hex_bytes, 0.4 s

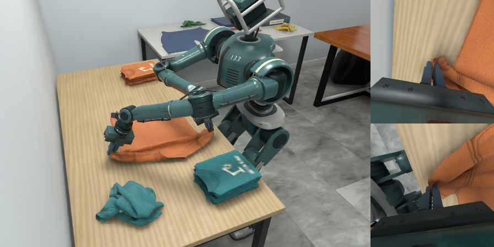R 117 802 1102, 30 95 12, -89 32 -33, 4. L -314 804 941, -46 89 -4, 83 45 34, 6. Base. Camera 1619, 0 57 82, 100 0 0

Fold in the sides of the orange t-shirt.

8267F888B83F808806FDB7D180388B800800800F06800800800
